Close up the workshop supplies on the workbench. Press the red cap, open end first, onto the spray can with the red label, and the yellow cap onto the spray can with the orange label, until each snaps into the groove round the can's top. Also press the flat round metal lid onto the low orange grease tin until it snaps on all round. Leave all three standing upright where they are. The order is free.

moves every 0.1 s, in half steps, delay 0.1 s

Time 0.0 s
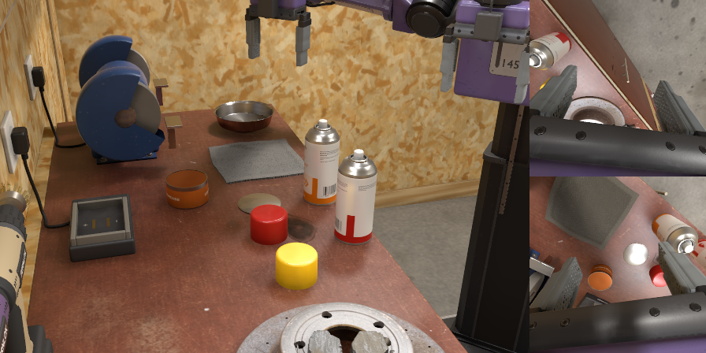C526 R508579534500600500585500448094e527554610 L581572461500600500586500448094e659510491

hold
R497510488
R492524470
R485544445
R479560425
R476574412
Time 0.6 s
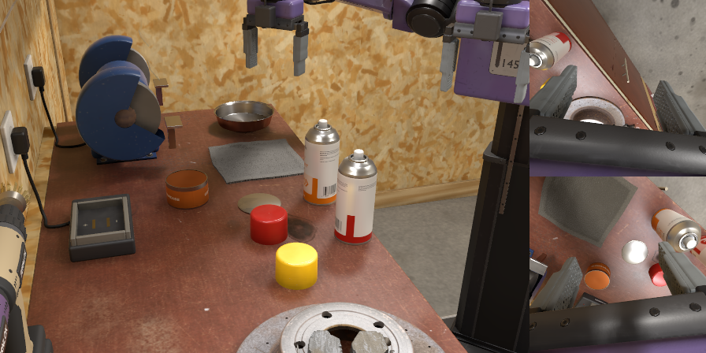C526 R506585526500600501585500448094e526550605 L581572461500600500586500448094e659510491

R473582409
R475590414
R476598421
R481604430
R483610440
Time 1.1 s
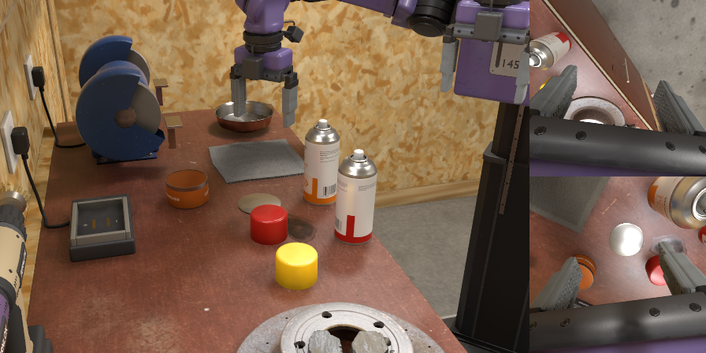C526 R500605508501600501585500448094e523548588 L581572461500600500586500448094e659510491

R487616455
R491620467
R494608480e492556474
R498588490e491568490
R499558497e494562504
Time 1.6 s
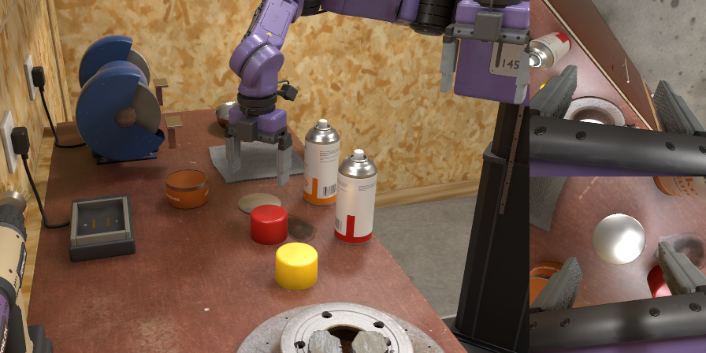C526 R498629501500600501586500448094e521557579 L581572461500600500586500448094e659510491

R499530502
hold
hold
hold
hold
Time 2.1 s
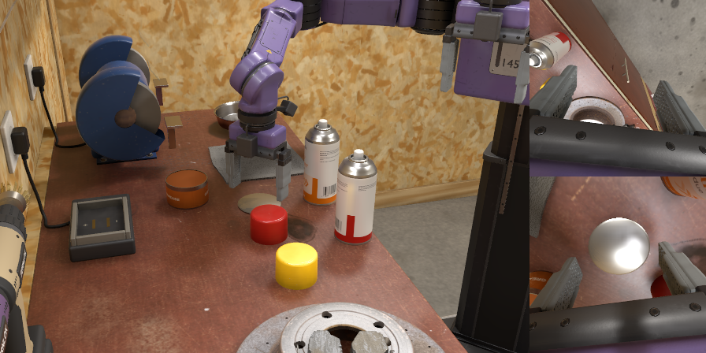C526 R498633501500600500585500448094e521561580 L581572461500600500586500448094e659510491

R501514498e499516502
R503528499e499530502 Le501502498
R503534499e501534503
R502528501e501526503
R500522500e502520505
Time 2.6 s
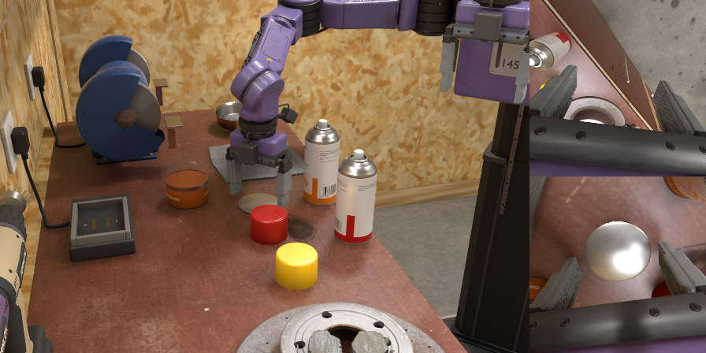C526 R499638501500600500585500448094e521566580 L581572461500600500586500448094e659510491

R502516501e501514503
R500510500
hold
R501502498
hold
R501502498500500500460
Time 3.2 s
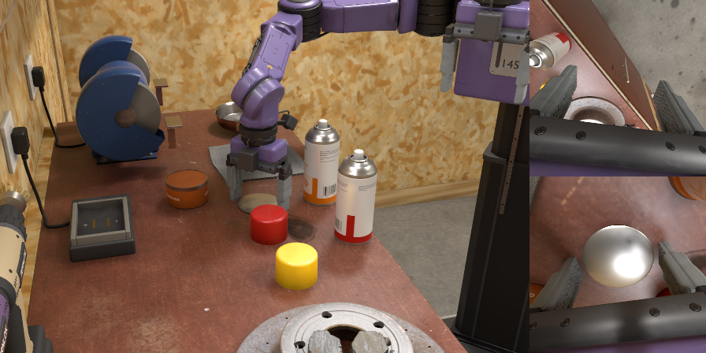C526 R499640501500600500585500448094e521568580 L581572461500600500586500448094e659510491

R500502500500500500460
R500502500500500500460
R500502500500500500490
R500502500500500500490
R500502500500500500490
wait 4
R493480501
R486456502
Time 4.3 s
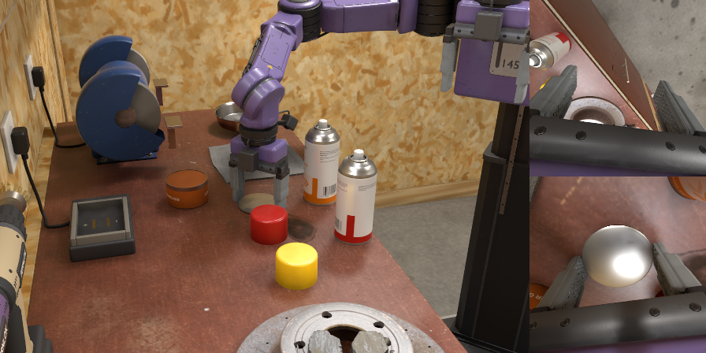C526 R499640501500600500585500448082e521568580 L581572461500600500586500448094e659510491

R472424505
R462406507
R448398509
R434406510
R415434513500500500500
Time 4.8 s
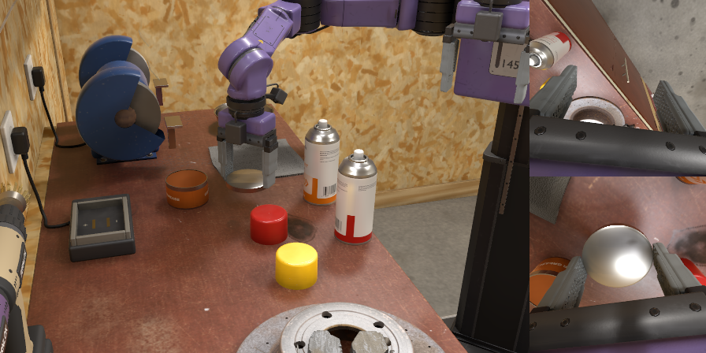C526 R491623502500600500585500448082e521561580 L581572461500600500586500448094e659510491

R402466513
R394500516
R397524515
R415538514
R439538510
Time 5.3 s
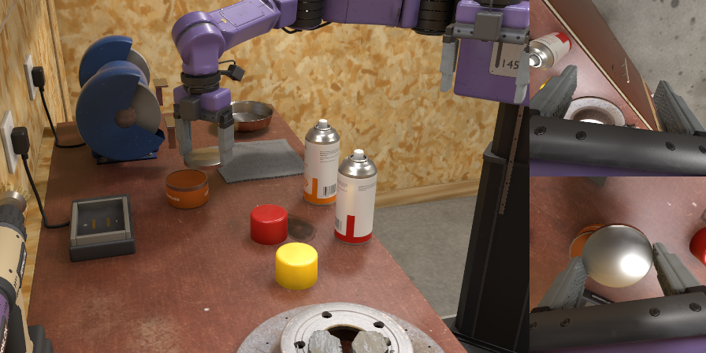C526 R470619505501600500585499448082e522561569 L581572461500600500586500448094e659510491

R467526505
R486514502
R497504501
hold
hold
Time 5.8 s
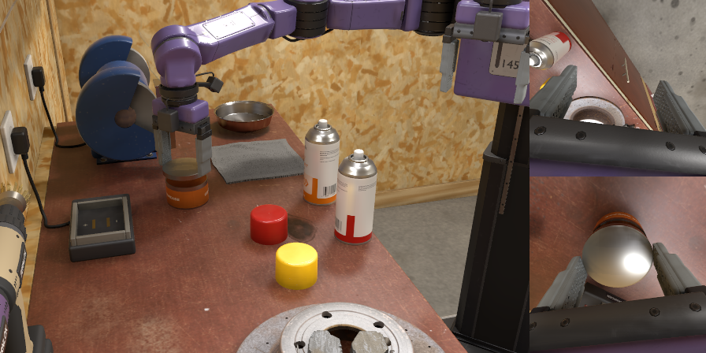C526 R464623506500600500586500448082e523563566 L581572461500600500586500448094e659510491

R503514499
R504528500
R504534502
R502528501
R500522500
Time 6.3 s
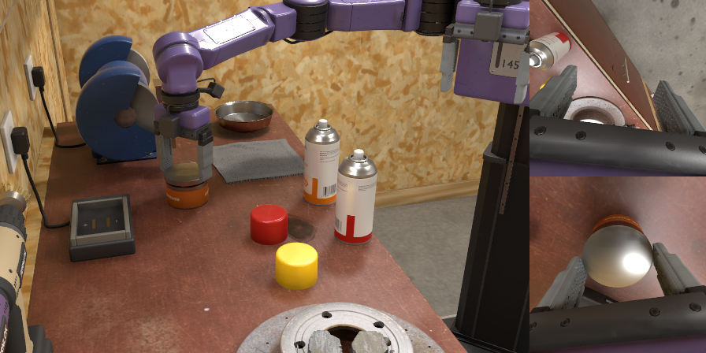C526 R464627506500600500586500448082e522565566 L581572461500600500586500448094e659510491

R500518500
R500524500
R500530500
R500536500
R500538500
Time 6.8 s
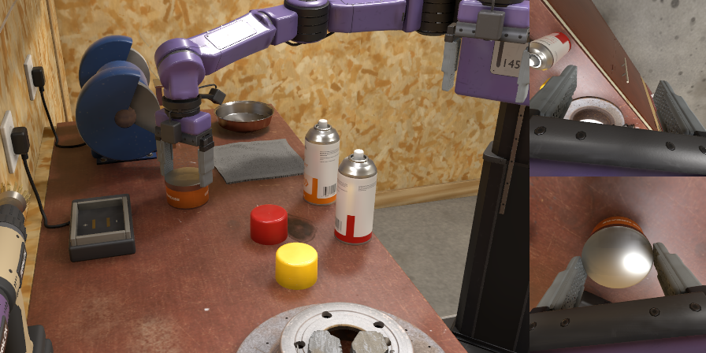C526 R464629506499600499585500448082e523566566 L582572461500600500586500448094e659510491

hold
R498524499
hold
hold
hold
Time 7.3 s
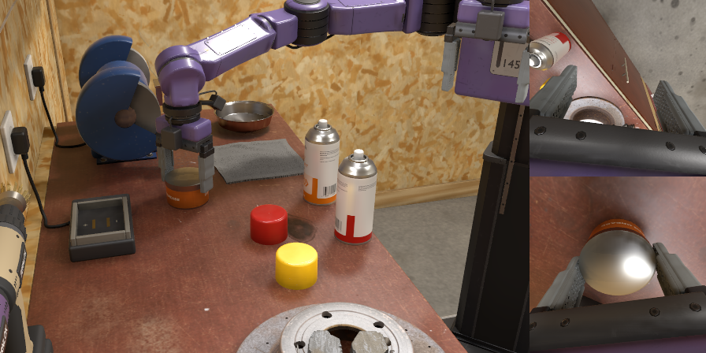C526 R464632506500600499585500448082e523567565 L582572461500600500586500448094e659510491

R498508499
R500502500
R500500500
R500500500500500500512
R500500500
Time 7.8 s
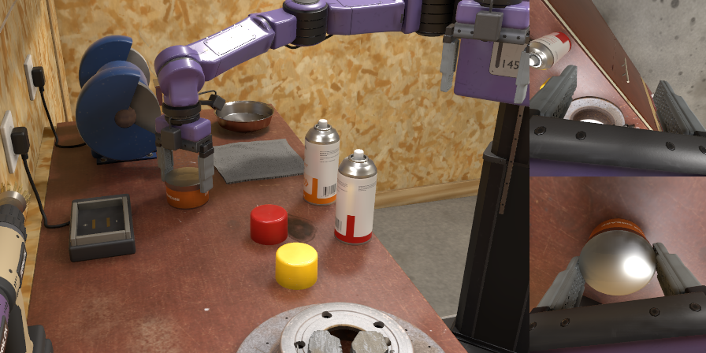C526 R464632506500600500586500448094e523566566 L581572461500600500586500448094e659510491

hold
hold
R500496500
R500484500
R500470500
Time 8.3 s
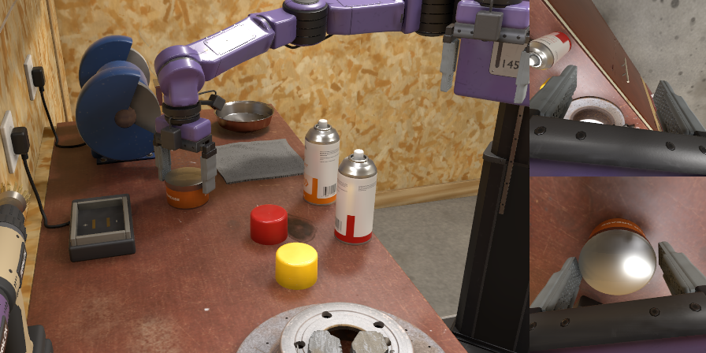C526 R464631506500600500585500448094e523566566 L581572461500600500586500448094e659510491

R502462501
R502462501
R502474501
hold
R500498500
